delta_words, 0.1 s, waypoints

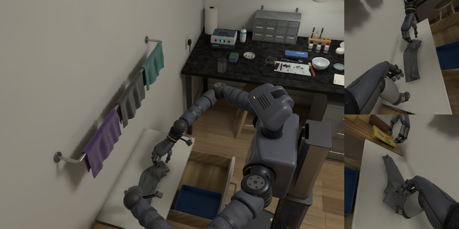R -122 1279 1019, -13 99 -10, -80 -17 -58, 37, tips 15 22 124, 21 74 125, 4 74 125, -13 73 122, -28 75 110. L -213 1210 742, 0 100 1, 20 1 -98, 46, tips 15 -16 124, 21 -77 125, 4 -77 125, -13 -77 122, -27 -79 109. Base. Camera 1458, -4 68 74, 100 6 0

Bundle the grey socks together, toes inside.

R left 3 down 22 near 1 tipaway 0 open 3t500496500i500501500m500500500r500502500l500502500 L right 0 ccw 1 open 1t500499500i500500500m500500500r500501500l500501500 B500500501
